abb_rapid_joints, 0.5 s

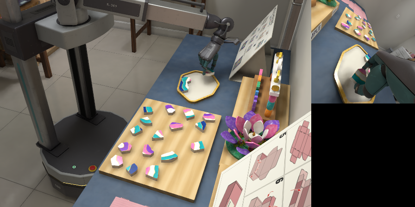R joints -31 79 256 -27 -105 133, 657 261 870, 0 -1 -100, -23 -97 1, 22, tips 15 17 122, 15 77 123, 7 32 71, -8 28 65, -17 31 57. Torso joints 710. Base. Camera 1160 -957 1682, -44 65 -62, 83 56 0
MoveAbsJ [-31.1,79.0,255.6,-26.8,-105.5,133.5], vmax, fine, tool0;
g_MoveTo 22.3;
Set_thumb [14.9,17.1,121.9];
Set_index [14.9,77.1,122.7];
Set_middle [6.8,31.7,70.6];
Set_ring [-7.8,28.2,65.3];
Set_little [-16.5,30.6,56.6];
Set_torso [709.5];
Set_base [0.0,0.0,0.0];

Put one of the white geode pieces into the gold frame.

MoveAbsJ [-30.3,77.6,294.4,-19.2,-110.6,148.5], vmax, fine, tool0;
g_MoveTo 7.4;
Set_thumb [15.8,30.8,119.7];
Set_index [16.3,63.5,122.0];
Set_middle [6.8,31.6,70.5];
Set_ring [-8.0,28.2,64.1];
Set_little [-16.1,30.5,57.8];
